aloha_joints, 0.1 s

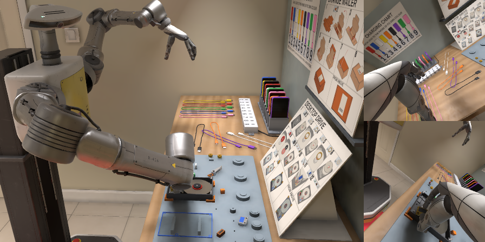R joints 81 77 -106 106 -35 42 92, 491 -211 55, -1 7 -100, -8 99 7, 6, tips 17 35 123, 19 67 125, 7 48 68, -11 47 60. L joints 61 119 -36 137 100 -65 47, 451 418 336, 0 0 -100, -100 0 0, 104, tips 9 10 133, 25 -112 135, 6 -113 135, -11 -113 131. Torso joints 643. Base. Camera 604 -1133 662, -9 92 -38, 100 9 -2
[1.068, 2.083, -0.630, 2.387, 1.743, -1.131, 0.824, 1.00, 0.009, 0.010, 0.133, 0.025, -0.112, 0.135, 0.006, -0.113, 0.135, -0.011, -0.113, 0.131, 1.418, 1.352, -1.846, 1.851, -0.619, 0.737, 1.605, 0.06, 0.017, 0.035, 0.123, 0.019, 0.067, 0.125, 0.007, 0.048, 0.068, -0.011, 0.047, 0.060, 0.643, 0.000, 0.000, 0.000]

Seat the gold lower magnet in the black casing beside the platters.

[1.067, 2.082, -0.629, 2.387, 1.740, -1.131, 0.826, 1.00, 0.009, 0.010, 0.133, 0.025, -0.112, 0.135, 0.006, -0.113, 0.135, -0.011, -0.113, 0.131, 1.386, 1.376, -1.851, 1.913, -0.627, 0.613, 1.660, 0.00, 0.018, 0.050, 0.117, 0.021, 0.052, 0.117, 0.007, 0.048, 0.069, -0.011, 0.047, 0.060, 0.643, 0.000, 0.000, 0.000]
